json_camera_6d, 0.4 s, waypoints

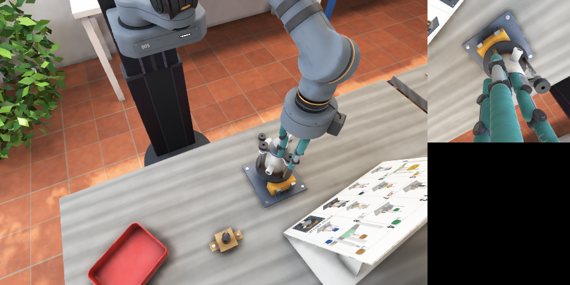R 197 36 660, 3 58 81, -86 44 -28, 33. Base. Camera 1581, -4 -58 -81
{"arm": {"position": [0.197, 0.036, 0.660], "rotation": [0.515, 0.685, -0.515, -0.857, 0.435, -0.278], "gripper": 0.033}, "base": [0.000, 0.000, 0.000]}

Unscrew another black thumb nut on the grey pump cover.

{"arm": {"position": [0.197, 0.036, 0.660], "rotation": [0.515, 0.683, -0.517, -0.856, 0.436, -0.277], "gripper": 0.014}, "base": [0.000, 0.000, 0.000]}
